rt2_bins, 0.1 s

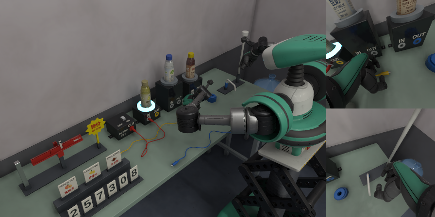R 501 -324 177, 17 42 -89, 61 -76 -24, 15, tips 18 26 106, 17 68 108, 7 43 74, -10 41 66, -22 39 60. L 561 34 31, 6 -31 -95, -98 -20 0, 14, tips 18 -26 106, 17 -68 108, 6 -43 74, -10 -40 66, -21 -39 60. Base. Camera -327 1088 1012, 60 -55 -58, -68 -73 -1

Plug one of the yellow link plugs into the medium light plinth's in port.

0 128 128 128 128 128 128 216 128 128 128 128 128 128 128 128 128 128 128 128 128 128 128 128 128 127 128 128 128 215 128 128 128 128 128 128 128 128 128 128 128 128 128 128 128 128 128 128
